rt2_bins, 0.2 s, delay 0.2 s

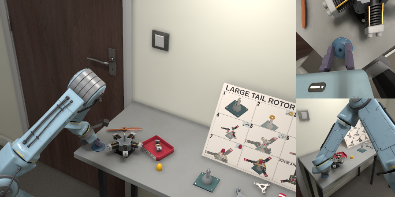R 543 -25 28, 47 -31 -83, -55 -83 0, 29. Camera -461 -842 1092, 73 42 -54, 51 -86 2

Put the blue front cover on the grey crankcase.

0 130 123 153 128 128 128 255
